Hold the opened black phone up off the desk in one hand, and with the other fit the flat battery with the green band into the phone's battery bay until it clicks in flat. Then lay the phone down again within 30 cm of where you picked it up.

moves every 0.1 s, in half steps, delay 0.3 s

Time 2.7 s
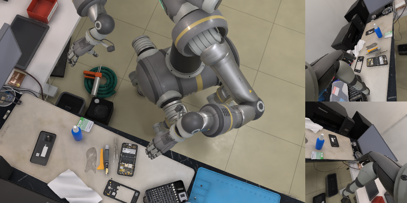C568 R459896449500600500409500459080t513490603i518589604m503590605r489590602l476588586e444843529 L533902366500600500591500541081t513510603i518411604m503411605r489410602l476412586e618894402

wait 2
Li501500500r500509501l500502501
L500500500m501500500r500536496l502520506
Li502500500m502500500r502554473l505545497
Lr502545457l506552473
Lr502521461l504533460
Ll502511468
Ll500500488
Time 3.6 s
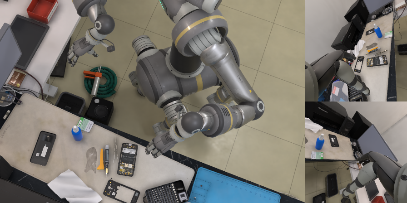C568 R459896449500600500409500459080t513490603i518589604m503590605r489590602l476588586e444843529 L533902366500600500591500541081t513510603i519411604m504411605r489446597l478434591e618894402

Lr500500498l501500498
Rm500499500 Lr500500498l500500498
Ri498500500m500484499r500491501l500498501
Ri496500500m500463488r500464495l502480506
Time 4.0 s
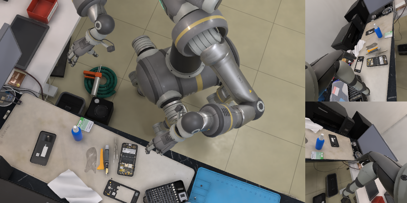C568 R459896449500600500409500459080t513490603i518589604m503590605r489590602l476588586e444843529 L533902366500600500591500541081t513511603i520411604m505411605r491467558l482468553e618894402

Ri496500500m501453468r502446473l505455497 Lr500499499
Ri497500500m502464463r502456456l506448473
Rm501484473l504467460
Rm501496488l502489468
Rm500498494l500500488
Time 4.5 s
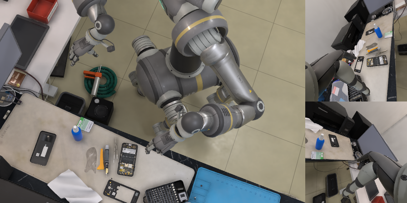C568 R459896449500600500409500459069t513490603i514589604m504553593r489554596l478566591e444843529 L533902366500600500591500541081t513511603i520411604m505411605r491467556l482468551e618894402

Rm500500496r500500498l501500498
Rm500500497r500500498l500500498
R504504500500500496500l500500498
R510508499499500490500r500500498
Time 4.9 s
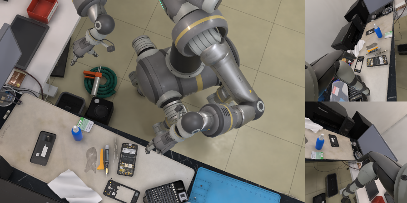C568 R459896449500600500409500459060t513489603i513589604m505537565r491533559l482532552e444843529 L533902366500600500591500541081t513511603i520411604m505411605r491466556l482468550e618894402

R516512498500500484500l500500499
R522516498498500478500
R530520497497500473500r500501499
R539522496496502467500e499520508
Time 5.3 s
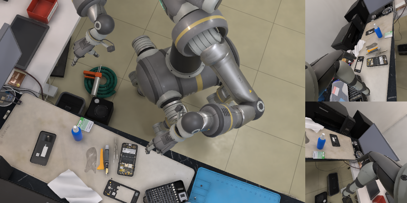C568 R460897449503600500409503459061t513489603i513589604m505537563r491533557l482532551e444844530 L533902366500600500591500541081t513511603i520411604m505411605r491466556l482468550e618894402

R545522495496502459500e499522508
R551516494495502453500e499530512
R557514492494504447500e498538514
R562506489490508443500e500542516
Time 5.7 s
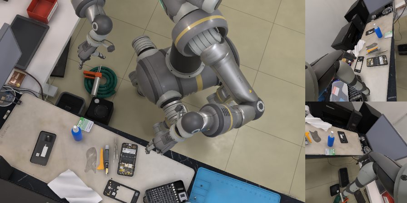C568 R468901448523597497411520460061t513489603i513589604m505537563r491534556l482532550e444848531 L533902366500600500591500541081t513511603i520411604m505411605r491466556l482468550e618894402

R564496485489510436500e502544518
R564484483487514432500e504546521
R559472480488518428500e506548523
R549460477486520424500e508550523
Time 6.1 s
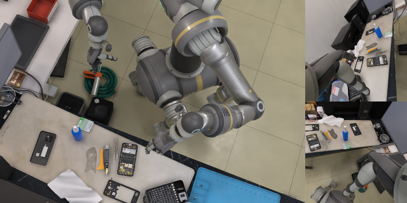C568 R481904446557581491423550460061t513489603i513589604m505537562r491534556l482532550e444856534 L533902366500600500591500541081t513511603i520411604m505411605r491466556l482468550e618894402

R539446476487524422500e509548523
R527436475489528420500e511546523
R513424475491530417500e511544523
R499418476493532415500e512542521
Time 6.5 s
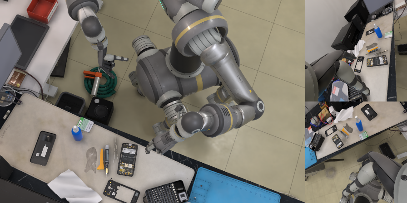C568 R494896441588540475453579461061t513489603i513589604m505537562r491534556l482532550e445866538 L533902366500600500591500541081t513511603i520411604m505411605r491466556l482468550e618894402

R478416477498532413500e514540522
R460416479500534411500e516538522
R444422482502534408500e516538522
R423436483506534406500e518540522
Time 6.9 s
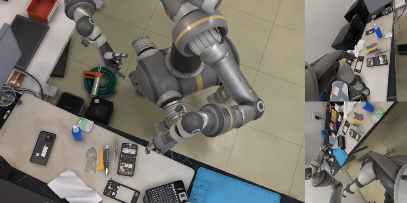C568 R498879434587481453498592460061t513489603i513589604m505537562r491534556l482532550e448875542 L533902366500600500591500541081t513511603i520411604m505411605r491466556l482468550e618894402

R405452487508536406500e519538524
R394468494511534405500e521536525
R387488502513532405500e521536525
R383510505517532403500e521536525
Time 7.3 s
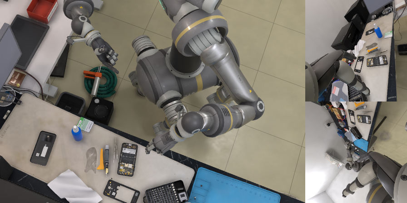C568 R484861430542436436546576455061t513489603i513589604m505537562r491534556l482532550e451882547 L533902366500600500591500541081t513511603i520411604m505411605r491466556l482468550e618894402

R384532511519530403500e523536525
R393550518519528405500e525532525
R405568524521524406500
R419584527522520408500
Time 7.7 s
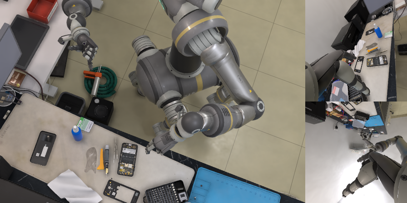C568 R457857430476436427575536444061t513489603i513589604m505537562r491534556l482532550e455889552 L533902366500600500591500541081t513511603i520411604m505411605r491466556l482468550e618894402

R437592525522518410500e522528517
R460594512527514419500e520528500
R494590479533506435500e509524469
R533572435541494460500e494512429
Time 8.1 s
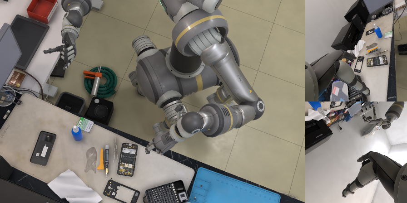C568 R435873435432481430573491432061t513489603i513589604m505537562r491534556l482532550e460895558 L533902366500600500591500541081t513511603i520411604m505411605r491466556l482468550e618894402

R567548403545480489500e483500396
R586524395545468509500e483486383
R597514404542462519500e487476386
R600508417538460522500e492468392
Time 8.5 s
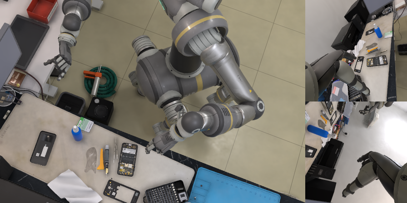C568 R433894431431532435560476424061t513489603i513589604m505537562r491534556l482532550e462900551 L533902366500600500591500541081t513511603i520411604m505411605r491466556l482468550e618894402

R600510431538458522500e497464401
R595516446538458520500e500462407
R576530468541464509500e502464424
R541550492541480491500e504474450
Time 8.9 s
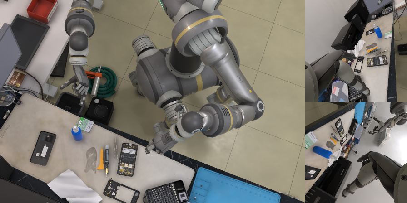C568 R453898409444546431579505439061t513489603i513589604m505537562r491534556l482532550e459895527 L533902366500600500591500541081t513511603i520411604m505411605r491466556l482468550e618894402

R506560515537498476500e502488480
R483560528532510467500e498498502
R472554531526516467500e497502512
R471548529522518468500e496504514
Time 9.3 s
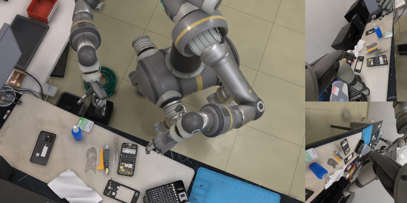C568 R469905402459564435591524466061t513489603i513589604m505537562r491534556l482532550e459888511 L533902366500600500591500541081t513511603i520411604m505411605r491466556l482468550e618894402

R475540527517518474500e496506514
R479530524515516477500e497504512
R484522518510512483500e499502510
R489514511507508489500
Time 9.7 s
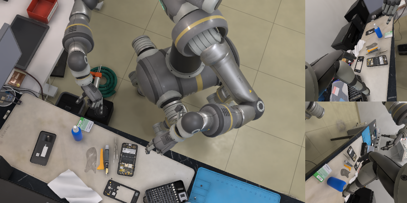C568 R465918409471584453591509460061t513489603i513589604m505537562r491534556l482532550e458888513 L533902366500600500591500541081t513511603i520411604m505411605r491466556l482468550e618894402

R495508506
hold
hold
hold
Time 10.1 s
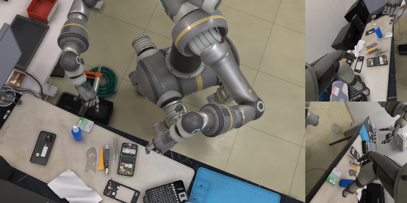C568 R462923413479590463588500452061t513489603i513589604m505537562r491534556l482532550e458889515 L533902366500600500591500541081t513511603i520411604m505411605r491466556l482468550e618894402

R500508498t500503501i500498501 L483512504500506500500t500497501i500505501m500503500
R499518494500498500500t500505501i500496501 L465528510500514500500t500494501i500509501m500506500
R497528492500496500500 L450540515500518500500t500491501i500511501m500509500
R497532490500494500500t500504501i500495501 L442544516500522500500t500490500i500511500m500510500
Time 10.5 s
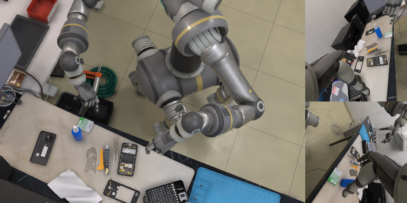C568 R461924413479591463588500452061t513489603i513589604m505537562r491534556l482532550e458889515 L533902366500600500592500540081t513511603i520411604m505411605r491466556l482468550e618894402

R497534492500494500500t500503500 L440546517500524500500t500489500i500510500m500511500
R497532492500494500500t500514502i500491501m500500499r500500499l500501499 L440546517500522500500t500489500i500511500m500511500
R495532491500496500500t500501500i500505499m501500500l500501500 L439548519500522502500t500489500i500511500m500511500
R495532489500496500500t500499499i500504498m501500500 L442550518500522502500t500489500i500511500m500511500
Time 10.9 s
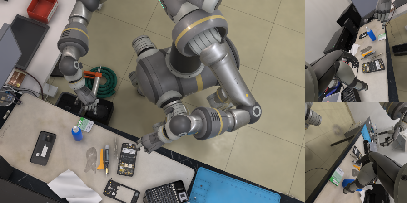C568 R461930411481591462589500455051t513495605i513580606m505537562r491534556l482532550e460891513 L521911369501600500597499526064t513500604i520425606m505421605r491466556l482468550e615893398

R497534490500494500500t500510500i500495500m500500499r500500499l501500500 L450556515500520500500t500489500i500505500m500512500
R497534492500494500500t500498499i500505499m499500500r500500501l501500500 L458564511500516500500t500491500i500505500m500505500
R497532492500496500500t500497499i500503498r500500501 L473572509500510502500t500497500m500505500
R497530492500496500500t500506500i500493500m500500499r500500499 L487572505500504502500t500497500
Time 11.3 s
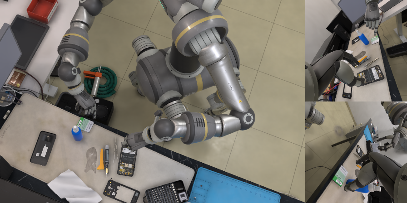C568 R460937409482591462591500458046t513499605i513579606m506537562r491534555l482533550e463893509 L509922374500600500599500510038t513487604i520438606m505435605r491466556l482468550e608892391

R499526492500496500500t500497499i500503499m500500501r501500500 L496560502t500493499i500505499m500506499r500500499l500499499
R498518496t500501500i499500500r501500500 L500542500t500499500i500501500m500501500
R498508498t500493499i500506498m500500501r500500501 L500522500t499500500
Lt500502500l501500500
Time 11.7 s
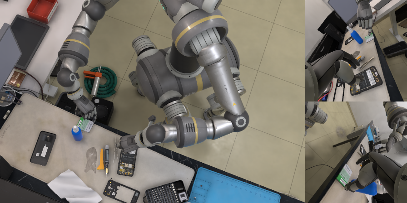C568 R459944407484591461592500461039t513504605i513575606m505537561r492534555l482533550e466894505 L504937375500600500600500504027t513481605i520442606m505441605r491466556l482468550e603895390

Ri500502499 L500500500t500501500i500499500r500500501
hold
R500502500t500500499i500499498 L500502500
R500512496500498500500t500503501i500497501e499496494 L502514500
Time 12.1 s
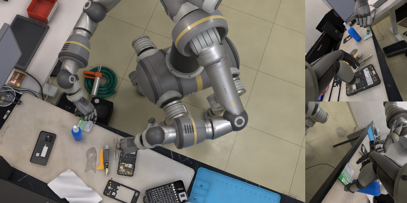C568 R459945407484591461592500462047t513499604i513580605m505537563r492534556l482533550e467894503 L504941375500600500600500504024t512479604i520443606m505442605r492466555l482467550e603897392

R501522490t500510501i500490501m500500498r500500498l500500499e504494484 L502526498
R500528484t500502499i500499500m500500499r500500499l500499500e509492477 L504538496
R500530484t500506500i500494499e513490471 L504544498500502500500
R497528488500500502500t500510500i500491499m500500497r500500498l500500498e513490475 L504540500
R497520492t501514500i501486499e510492481 L500526500
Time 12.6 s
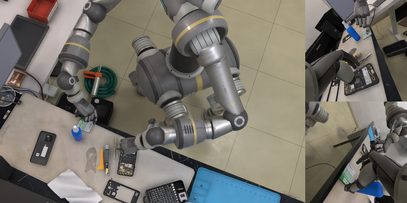C568 R459948406485591461593500463043t513501605i513577605m505537562r492534555l482533550e467894502 L504944375500600500600500504025t513479604i520442605m505442605r492466556l482467550e603898393

R498510496t500493497i500508498m500500502r500500501l500500501 L500512500
Rt499492499i500510499m500500503
Rt500497500i501504499m500500502r500500501l500500501 L498502498
Rt500503501i500497500m500500498r500501498l500501498
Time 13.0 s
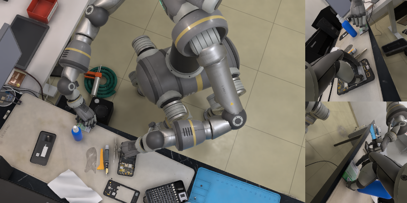C568 R459953403484591461593500463032t513508604i512569604m505537559r492534553l482533548e469892496 L505952375500600500600500503025t513479604i520442605m505442605r492466556l482467550e602901395

Rt501499498i500501498m500500501r500500501l500500501 L500502500
R496506500500502500500t501501494i500500494m500500501l500500501 L505502511500502500500
R496506498502502502500i500500494 L513502524500506500500
R498504498t501503495e496492496 L522502537500510500500
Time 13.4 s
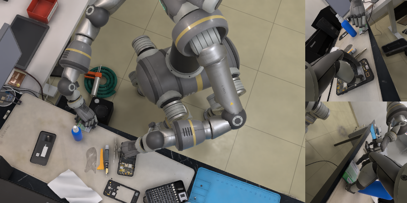C568 R459953403483590461593501463041t512502604i513574603m505537561r492534554l482533549e470892496 L505952375500600500600500503025t513479604i520442605m505442605r492466556l482467550e602901395

R498502498t501504500i500497500r500500499e494490497 L527502545500514500500
R498502500t501508499i501493499m500500498r500500498l500500498e496492498 L529502547500516498500
R500502500t500500498i500500499m500500501r499500500l501500500e500494498 L527502545500516498500
Ri500502499m500500501r500500501e500496500 L522502537502512500500i501500500
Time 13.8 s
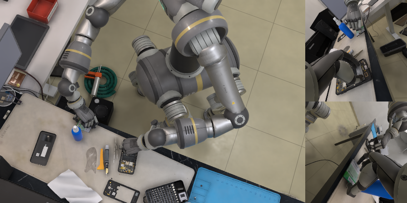C568 R458954403482591462592502462039t512503598i513574597m505537562r492533556l482533550e469891495 L507952379500600500600500499025t512479604i520442605m505442605r492466556l482467550e606900396

Rt501500500i500500499m500500501r500500501 L517502526502510500500
Rt501505500i501495499m500500498r500501498l500500499 L509498513
Rm500500497r500500497l500500498 L504492502500506500500
Rt500503500i500497501 L500476498
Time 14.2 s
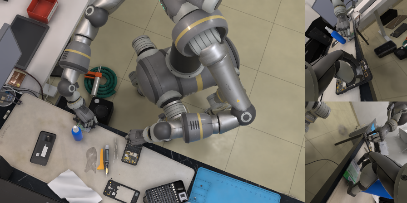C568 R458954403482591462592502462036t512506596i513572596m505537562r491533555l482533550e469890495 L513952388500600500599500488025t512479604i520442605m505442605r492466556l482467550e611897398

Rt500501500i500499500m500500497r500500498l500500498 L500462500i499500500
L502458502
Rt500500499i500500499r500501499 L502462504
Rt500499500m500500501 L500476502
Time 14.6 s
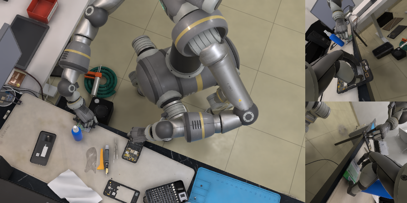C568 R458954403482591462592502462034t513507596i513571595m505537560r492534553l482533548e469890495 L514950389500600500599500484025t512479604i521442605m505442605r492466556l482467550e613895397

Rr500500501l500500501
R500502500i500501501
Rm500500501
Ri500502501m500500501r500500501 L500500502498502498500t500502500i500498500m500498500
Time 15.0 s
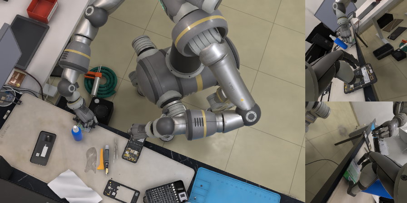C568 R458954403482591462592502462034t512507595i513571595m505537558r492534552l482533547e469890495 L514942390500600500599500484025t512479604i520442605m505442605r492466556l482467550e614892395

R500502500500502500500t500499500i500502501m500500501l500500501 L501502508497516488500
R502504498t500498501i500503502m500500502r500500502 L500504514495532475500e463470450
Rt500497502i500503503m500500502l500500501 L500504518490546467500e443462435
Rt501497502m500500502r500500502l500500501 L506504523484556460500e429468436
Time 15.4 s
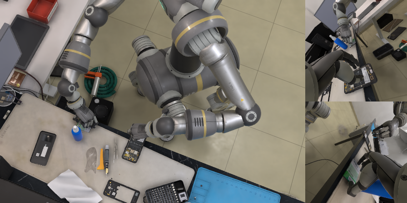C568 R458954403482591462592502462035t512506596i512572596m505537560r492534553l482533548e469890495 L514942390501600499598499482026t512480604i520441605m505441605r492466556l482467550e612890393

Ri501503502 L508506523478560459500e427490454
Ri501504501l501500501 L507506525476560463500e430518476
R500504500500500500500i501505501 L507506525472558467500e434536493
L509508527467560468500
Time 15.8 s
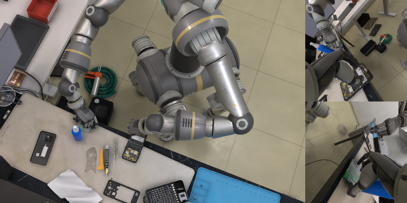C568 R458954403482591462592502461039t512503597i512573598m505537562r492534555l482533549e469890495 L516943394522597488586475455029t512481604i520440605m505440605r492466556l482467550e602885383

L509506529463560472500
Ri501505501 L511508529460560477500
L511512525460558481500
L510516519457558485500
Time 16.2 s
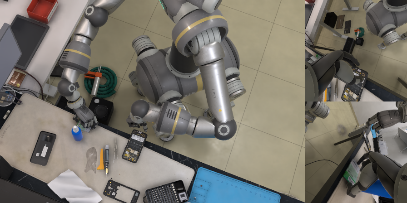C568 R458954403483591461592501461040t513503598i513574598m505537562r492534556l482533550e469890495 L518944398533583455549444433029t512481604i520440605m505440605r492466556l482467550e588891380

L509520511453556491500
L508526505452556497500
Ri501505500 L506530501452556501500
L504532496451556507500
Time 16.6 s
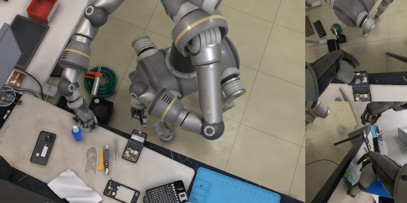C568 R458954403483591461592501461040t513503598i512575599m505537562r492534556l482533550e469890495 L520946402515560421511420441029t512481604i520440605m505440605r492466556l482467550e580898383

L505534494450556513500
L505532494454554517500
L505524494464544516500
L502516496477530511500
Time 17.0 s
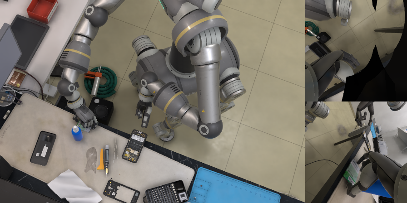C568 R458954403483591461592501461041t513503598i512576599m505537562r492534556l482533550e469890495 L520951402478527406494404474029t512481604i520440605m505440605r492466556l482467550e580900385

Ri501502501 L500510498489516507500
L500504498
hold
Ri501502500 L500500498500500500500
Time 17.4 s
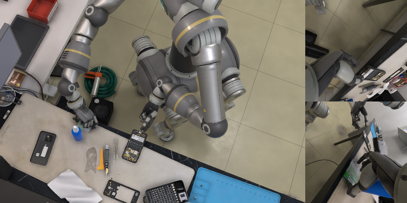C568 R458954403482591461592501461042t513503598i512577598m505537562r492534556l482533550e469890495 L520955402447498415500400502029t512481604i520440605m505440605r492466556l482467550e584900386

Rt500502498i501499498 L498500498t500498500i500502500m500502500
R500506498500498498500t500504500i501496500r500500499 L495500493t500495500i500505500m500505500
R498504500499496494500t500510500i501489500m500500498r500500498l500500499 L490500485m500505500
R498504500t501512499i501486499m500500497r500500497l500500498 L486498478t500496500i500505500m500505500
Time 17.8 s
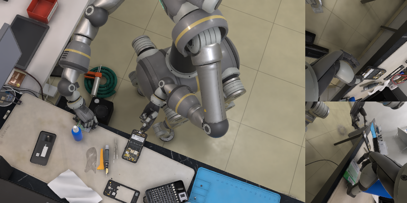C568 R458954403483591461592501461041t513503598i512577599m505537562r492534556l482533550e469890495 L520956401445496417502400503029t512481604i520440605m505440605r492466556l482467550e585899386

Rt501509500i501491499 L485500476t500496500i500505500m500505500
Rt501505500i500497500m500500497r500500498l500500498 L486500478i500505500m500505500
Rt501505500i500496500m500500497r500500498l500500498 L490500485t500496500i500505500m500505500
Rt501507499i500495499r500500498 L495500491t500496500i500505500m500505500
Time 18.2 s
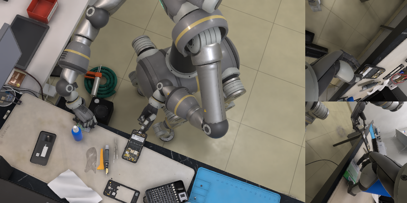C568 R458954402486591460593498462033t512507597i513570598m505537560r492534554l482533549e470890494 L518955398445496417502400503018t513476604i520446605m505446605r492466556l482467550e584898385

Ri501494499m500500497r500500498l500500498 Lt500496500i500505500m500505500
Ri501495499r500500498 Lt500496500i500506500m500506500
Rt502505500i501496499m500500498r500500498l501501498 Lt500496500i500506500m500506500
Rt501504500i500497499m500500498r500501498 Lt501491497i499505498m500504497r500500499
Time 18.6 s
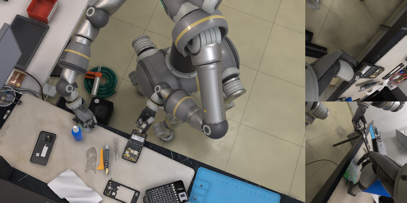C568 R458954402486591460593498462034t512507596i513570598m505537557r492534551l482533546e470890493 L516955395445496417502400503007t513472604i520452606m505452606r492466556l482467550e584897384

Rt501503500i500498500m500501498l500501499 Lt503474487i497512493m499511492r500500498l500500498
R504504500t501502500i500499500m500501500 Lt506461475i495518489m498517487r500500497
R511504495500506498500t501501500i500501500m500500502r499501501l500500501 Lt507460473i495521488m498519487
R519504488502514498500t501500500m500499503r499500502 Lm497520487r500500498l501500498
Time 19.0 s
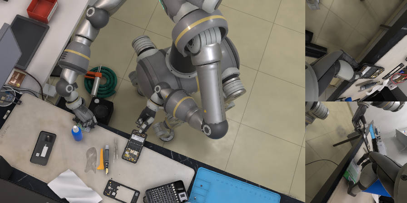C568 R458954402486591460593498462034t512507596i513570597m505537554r492534549l483534544e470890493 L516955395445496417502400503003t513471605i520455606m506455606r492466555l482467550e584897384

R530504483504522496500i500502500m500499503r500500503l500499502 Li494522488r500500498
R532504481507526495500m500500503l500499502 Lm498520487r500500498l500500498
R528504483509530495500i500501500m500500503r500500502l500499502 Lt506462474r500500498l500500498
R522504484509534495500t503500501i500502500m500500505r500499504l500499504
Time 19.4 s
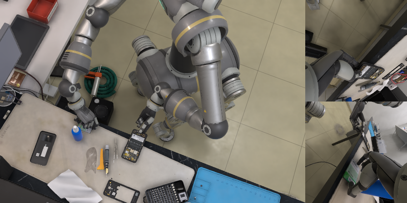C568 R460955401483591463590498456036t511505595i513571597m505537556r491535550l482534545e470890494 L516955395445496417502400503001t513468604i519455605m505455605r492466553l482467547e584897384

R517504488507536493500 Lr500500498l500499498
R511504493503522494500t504500501l500500501
R506504499l500500501
Rt506501500 Lr500499498l500499499
